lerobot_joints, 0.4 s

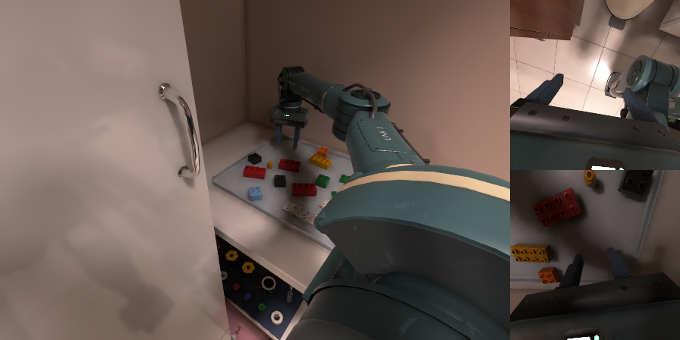R joints 88 65 -88 35 -91 90 -135, 449 -666 820, -1 0 -100, 96 27 -1, 46. L joints -46 14 -2 125 1 -80 -161, 133 283 528, 0 13 -99, 13 -98 -13, 110. Torso joints 264. Base. Head -50 36. Camera 86 -67 1208, 52 -62 -58, -77 -64 0
{"right_j1.pos": 87.6, "right_j2.pos": 64.6, "right_j3.pos": -88.1, "right_j4.pos": 34.9, "right_j5.pos": -90.7, "right_j6.pos": 89.6, "right_j7.pos": -135.3, "right_grip.pos": 41, "left_j1.pos": -45.8, "left_j2.pos": 14.0, "left_j3.pos": -2.3, "left_j4.pos": 125.0, "left_j5.pos": 0.8, "left_j6.pos": -79.9, "left_j7.pos": -161.0, "left_grip.pos": 100, "t1.pos": 264.2, "forward.pos": 0.0, "left.pos": 0.0, "turn_left.pos": 0.0, "pan.pos": -49.9, "tilt.pos": 35.7}

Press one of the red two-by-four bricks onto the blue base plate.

{"right_j1.pos": 90.1, "right_j2.pos": 64.7, "right_j3.pos": -88.0, "right_j4.pos": 35.3, "right_j5.pos": -92.0, "right_j6.pos": 91.8, "right_j7.pos": -135.1, "right_grip.pos": 57, "left_j1.pos": -45.8, "left_j2.pos": 14.0, "left_j3.pos": -2.3, "left_j4.pos": 125.0, "left_j5.pos": 0.8, "left_j6.pos": -79.9, "left_j7.pos": -161.0, "left_grip.pos": 100, "t1.pos": 264.2, "forward.pos": -0.2, "left.pos": 0.0, "turn_left.pos": 0.0, "pan.pos": -49.9, "tilt.pos": 35.8}
